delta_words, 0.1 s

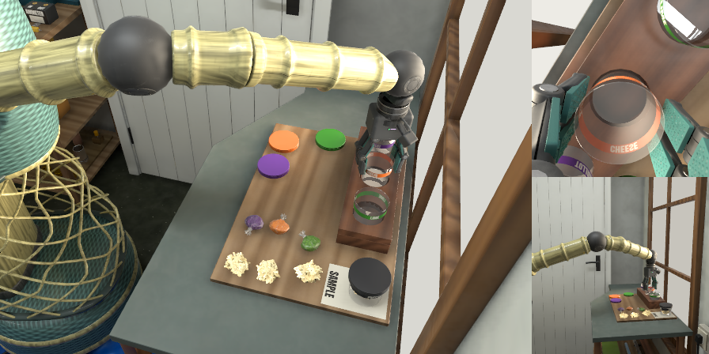R 257 721 757, 0 100 0, -100 0 -7, 67. Camera 1631, 0 71 70, 100 -1 0

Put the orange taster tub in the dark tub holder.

R down 11 close 5
